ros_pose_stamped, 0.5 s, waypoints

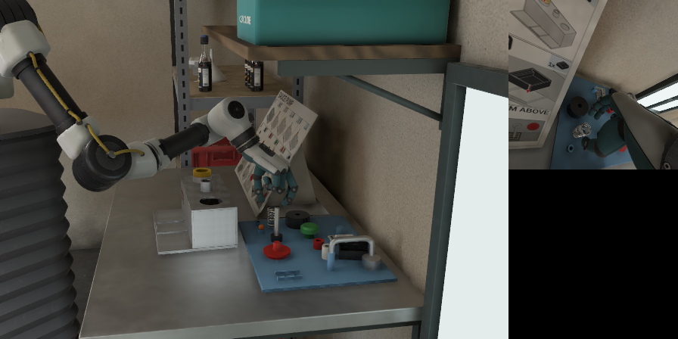R 449 -518 82, 0 0 -100, 43 -90 0, 42, tips 15 19 125, 24 75 125, 6 76 125, -10 41 66, -21 39 60. Base. Camera -487 -1278 517, 72 63 -29, 66 -75 0
pose: {position: {x: 0.4485, y: -0.5179, z: 0.0823}, orientation: {x: 0.975, y: 0.221, z: -0.001, w: 0.001}}
gripper: {position: 0.0416}
thumb: {thumb_x: 0.0145, thumb_y: 0.0188, thumb_z: 0.1245}
index: {index_x: 0.0237, index_y: 0.0751, index_z: 0.1252}
middle: {middle_x: 0.0065, middle_y: 0.0756, middle_z: 0.1252}
ring: {ring_x: -0.0098, ring_y: 0.0407, ring_z: 0.0662}
little: {little_x: -0.0211, little_y: 0.0388, little_z: 0.0600}
base: {forward: 0.0000, left: 0.0000, turn_left: 0.000}

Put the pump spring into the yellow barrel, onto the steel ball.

pose: {position: {x: 0.4453, y: -0.5192, z: 0.0618}, orientation: {x: 0.975, y: 0.221, z: 0.000, w: 0.002}}
gripper: {position: 0.0310}
thumb: {thumb_x: 0.0145, thumb_y: 0.0248, thumb_z: 0.1245}
index: {index_x: 0.0237, index_y: 0.0711, index_z: 0.1252}
middle: {middle_x: 0.0065, middle_y: 0.0706, middle_z: 0.1251}
ring: {ring_x: -0.0098, ring_y: 0.0408, ring_z: 0.0663}
little: {little_x: -0.0208, little_y: 0.0387, little_z: 0.0599}
